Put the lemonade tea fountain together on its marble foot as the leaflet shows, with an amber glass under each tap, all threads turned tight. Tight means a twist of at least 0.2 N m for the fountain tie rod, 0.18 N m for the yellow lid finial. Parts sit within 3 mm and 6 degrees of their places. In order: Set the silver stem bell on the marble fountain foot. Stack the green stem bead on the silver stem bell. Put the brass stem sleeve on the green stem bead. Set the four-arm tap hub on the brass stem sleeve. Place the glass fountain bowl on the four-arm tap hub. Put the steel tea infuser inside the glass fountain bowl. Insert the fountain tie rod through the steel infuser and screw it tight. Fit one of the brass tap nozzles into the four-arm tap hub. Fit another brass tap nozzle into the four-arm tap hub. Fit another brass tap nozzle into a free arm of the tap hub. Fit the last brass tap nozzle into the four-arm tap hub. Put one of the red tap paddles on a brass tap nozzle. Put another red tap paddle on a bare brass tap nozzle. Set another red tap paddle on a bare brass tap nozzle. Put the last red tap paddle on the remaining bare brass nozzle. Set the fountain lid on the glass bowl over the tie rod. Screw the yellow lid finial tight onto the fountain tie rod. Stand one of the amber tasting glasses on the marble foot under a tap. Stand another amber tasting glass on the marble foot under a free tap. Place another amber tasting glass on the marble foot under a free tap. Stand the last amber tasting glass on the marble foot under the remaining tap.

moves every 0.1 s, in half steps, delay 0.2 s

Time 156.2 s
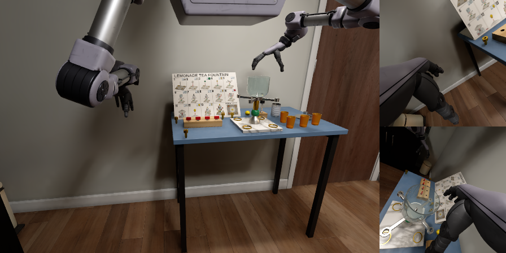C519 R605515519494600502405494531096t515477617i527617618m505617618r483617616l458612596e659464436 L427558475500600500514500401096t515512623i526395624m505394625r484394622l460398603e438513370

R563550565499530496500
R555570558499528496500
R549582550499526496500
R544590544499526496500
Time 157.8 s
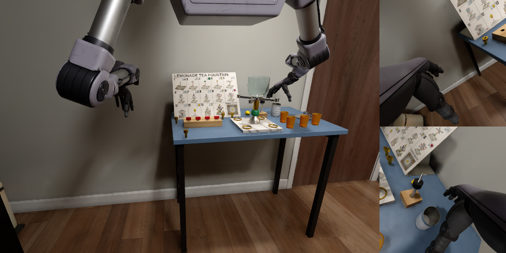C519 R639561552500600500440500580096t515477617i527616618m505617618r483617616l458612596e626498462 L427558475500600500514500401096t515512623i526395624m505394625r484394622l460398603e438513370

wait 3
Rt500502501i500497502m500498501r501492502l500498501
Rt500506504i499493505m500495504r504459501l505479510
Rt500510505i499490506m500491506r506429476l512444505
Rt500510504m500491505r505436456l514429476
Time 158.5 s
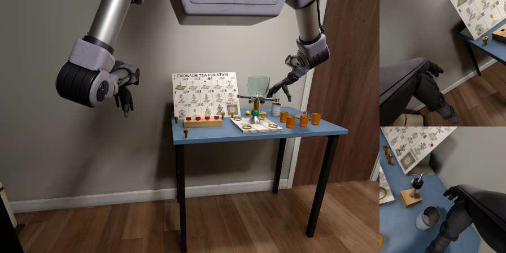C519 R639562552500600500440500580096t515477618i527615619m505616619r483613617l458611597e626498461 L427558475500600500514500401096t515512623i526395624m505394625r484394622l460398603e438513370

Rm500493503r502463451l510448456
Rt500503501r500490471l504479459
Rm500499501r500498489
Rr500500496l500500494
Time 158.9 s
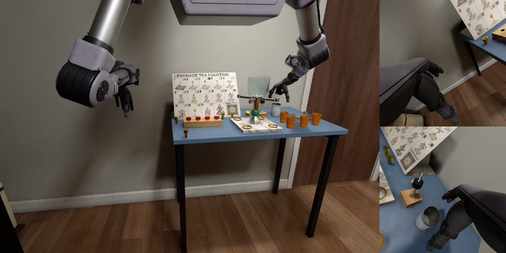C519 R639562552500600500440500580096t515488623i526606624m505607625r489541573l473537571e626498461 L427558475500600500514500401096t515512623i526395624m505394625r484394622l460398603e438513370

hold
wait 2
Rt500509501i500496501m500496500
Rt500512501i499493501m500493500
Rt500514501i499490501m500490500
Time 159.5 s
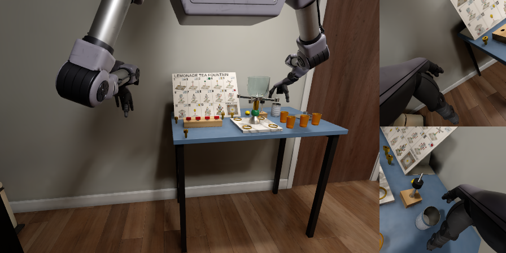C519 R639562552500600500440500580096t515488623i526606624m505606625r489540566l473537560e626498461 L427558475500600500514500401096t515512623i526395624m505394625r484394622l460398603e438513370

Rt500507500i499490500m500489500
Rt500506500i499490500m500489500
R499502498t500508500i500498500m500498500l500500499
R491512492t500520500i500493501m500493500r500500498l500500498
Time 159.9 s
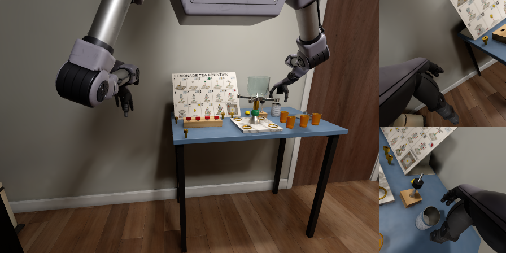C519 R639562552500600500440500580077t515502624i525594625m505595625r489540566l473537560e626498461 L427558475500600500514500401096t515512623i526395624m505394625r484394622l460398603e438513370

R482522484t500501500i500498500m500498500r500499500l500501500
R483532486m500497500r500500501l500500501
R492534494t500490500r500500501l500500501
R500522500
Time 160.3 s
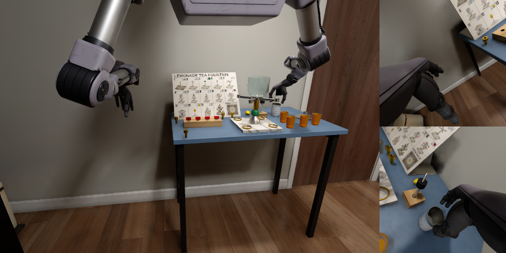C519 R636565550500600500440500580060t515513624i524588626m505588625r489540565l473538559e625500459 L427558475500600500514500401096t515512623i526395624m505394625r484394622l460398603e438513370

hold
R500500500
hold
Rt500502500i500499500m500498500
Rt500505500i500495500m500495500
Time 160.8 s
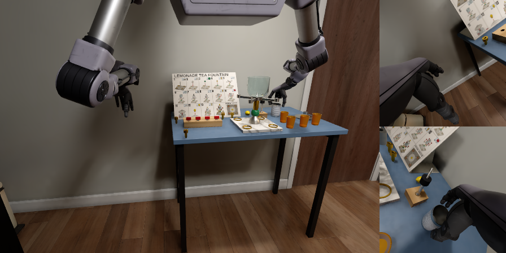C519 R636569550500600500440500580068t515506624i524589625m505589625r489540566l473537560e624500460 L427558475500600500514500401096t515512623i526395624m505394625r484394622l460398603e438513370

hold
Rt500505500i500495500m500495500
Rt500504500i500495500m500495500
Rt500504500i500495500m500495500
Rt500504500i500495500m500495500
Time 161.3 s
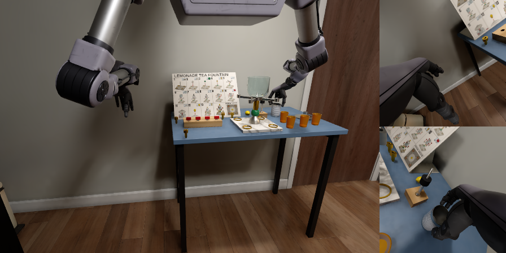C519 R636568550500600500440500580057t515511624i524583625m505583626r489540566l473537560e624500460 L427558475500600500514500401096t515512623i526395624m505394625r484394622l460398603e438513370

Rt500504500i500495500m500495500
Rt500504500i500495500m500495500
Rt500499500i500495500m500495500
Rt500503500i500498500m500498500
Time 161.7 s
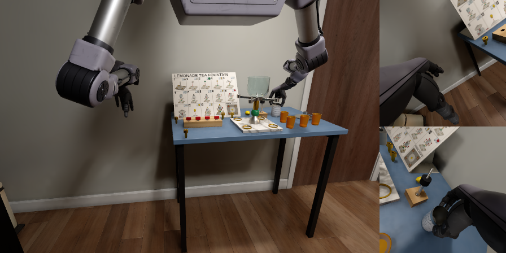C519 R636568550500600500440500580048t515515624i523578626m505578626r489540566l473537560e624500460 L427558475500600500514500401096t515512623i526395624m505394625r484394622l460398603e438513370

Rt500511498i500496499m500496498r500500498l500500498
Rt501520497i500494499m500494498r500500497
Rt501521496i499492498m500493497l500500497
R500496500i499490499m500490498r500500497
R500482500t502519497r500500497l500500498
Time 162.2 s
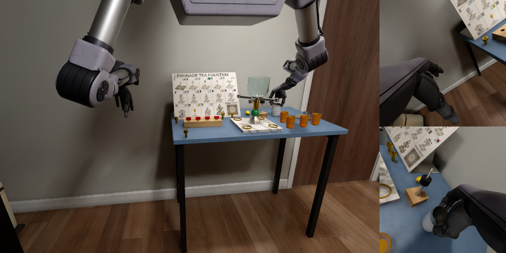C519 R636569550500600500440500580045t515516624i523576625m505576625r489540564l473537558e624500460 L427558475500600500514500401096t515512623i526395624m505394625r484394622l460398603e438513370

R500466500500498500500l500500498
R500456500500492500500i499489498m500490497r500500497l500500498
R502454499500486500500
R500464500500484500500r500501497l500501498
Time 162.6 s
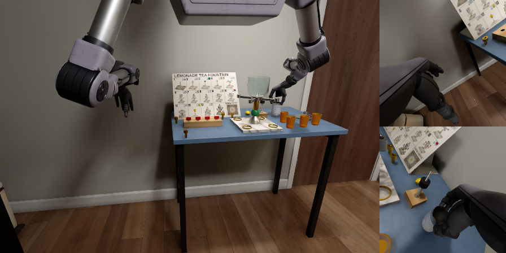C519 R636564550500600500439500579044t515517624i523576626m505575626r489540561l473537555e626500458 L427558475500600500514500401096t515512623i526395624m505394625r484394622l460398603e438513370

R501476502500486500500
hold
R500496500r500501498l500501498
hold
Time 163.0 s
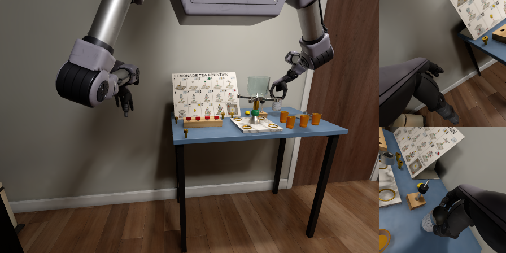C519 R636558550501600500432500573044t515516624i523575625m505575625r488541558l473538553e628498459 L427558475500600500514500401096t515512623i526395624m505394625r484394622l460398603e438513370

hold
Rt503520496r500501499l500501499
R500494500e500492500 L500492500e500494500
R500482500e500480500 L500480500e500480500
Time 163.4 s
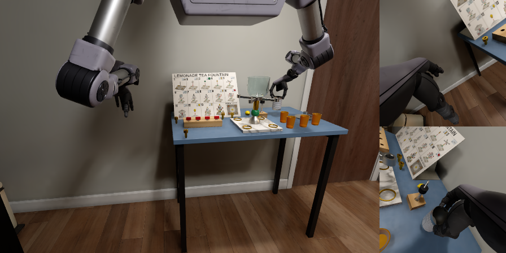C519 R636557550501600500431500573044t515516624i523575625m505575625r488542556l472539551e628498459 L427558475500600500514500401096t515512623i526395624m505394625r484394622l460398603e438513370

R500466500e500466500 L500468500e500466500
R500454500e502458499 L500458500e500458500
R500444500e504452499 L500446500e494452499
R500446500e504452499 L500446500e494452499
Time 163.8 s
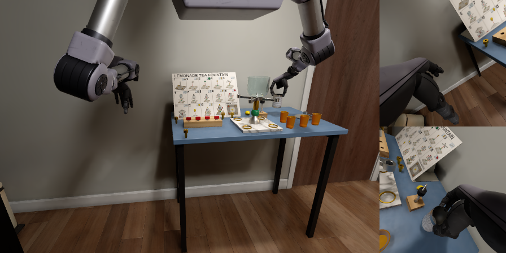C519 R636552550500600500432500573044t516516624i523576625m505575625r488543555l472540551e628494459 L427553475500600500514500401096t515512623i526395624m505394625r484394622l460398603e438509370

R500450500e502454499 L500448500e496454501
R500456500e500456500 L500454500e498456501
R500456500e500454500 L500456500e500456500
R500458500e498456501 L500458500e501456502
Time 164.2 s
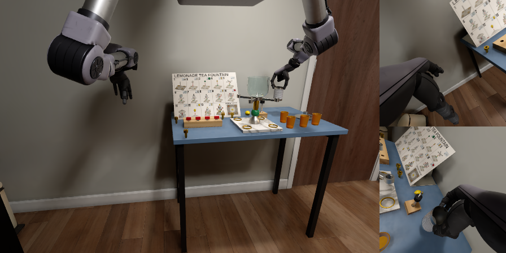C519 R636541550501600500431500573044t516516624i523576625m505575625r488543555l472540551e629484459 L427542475500600500514500401096t515512623i526395624m505394625r484394622l460398603e437499370

R500456500e500456500 L500456500e500456500
R500458500e498458501 L500458500e501458502
R500456500e500456500 L500456500e500458500
R500456500e500456500 L500458500e500458500
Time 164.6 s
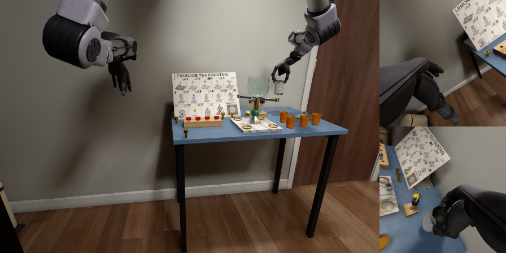C519 R636532550500600500432500573044t516516624i523576625m505575625r488543555l472540551e628475459 L427532475500600500514500401096t515512623i526395624m505394625r484394622l460398603e437490370

R500458500e500456500 L498458501e500458500
R500466500e497458503 L500466500e506460501
R500476500e494464505 L501476502e508468501
hold
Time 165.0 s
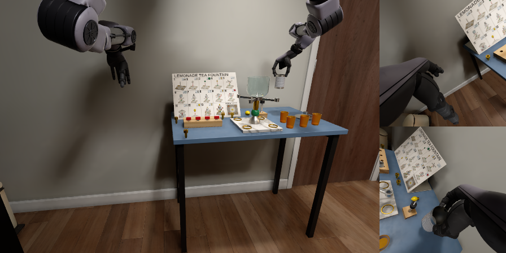C519 R636523550500600500432500573044t516516624i523576625m505575625r488543555l472540551e629466459 L427524475500600500514500401096t515512623i526395624m505394625r484394622l460398603e437481370

L500498500
R500500500
Rt501520496i499490498m500491498
hold
